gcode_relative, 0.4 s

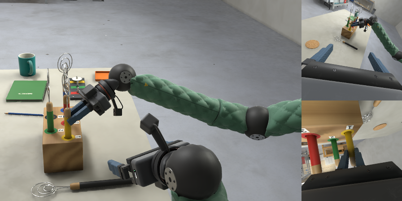R 938 279 169, 28 82 -50, -95 32 0, 19. L 517 458 304, 83 -40 -40, -38 -92 13, 110. Camera 82 1008 750, 55 -72 -42, -78 -62 5

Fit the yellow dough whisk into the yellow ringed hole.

T1 G91 G1 X-0.3 Y-0.2 Z0.0 A0.0 B0.0 C0.0 S46.0
